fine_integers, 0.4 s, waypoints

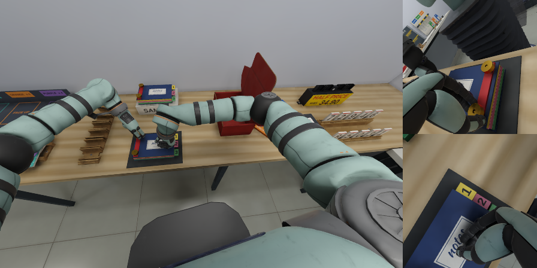R 462 63 52, 33 71 -62, -27 -56 -78, 4, tips 13 31 105, 18 48 105, 3 47 105. L 518 150 51, 0 0 -100, 75 67 -1, 16, tips 14 -25 104, 17 -54 105, 3 -53 105. Base. Camera 138 -19 545, 54 -17 -82, -25 -97 4
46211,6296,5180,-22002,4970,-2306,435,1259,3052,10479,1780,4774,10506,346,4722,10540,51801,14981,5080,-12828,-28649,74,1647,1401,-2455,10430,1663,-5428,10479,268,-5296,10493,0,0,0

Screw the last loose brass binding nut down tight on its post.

46350,6319,4263,-21943,4962,-2385,1771,1219,3067,10404,1781,4850,10549,250,7483,11036,51861,14815,5033,-7666,-30423,-28,2044,1466,-2226,10464,1682,-5694,10487,277,-5460,10497,-1,4,5
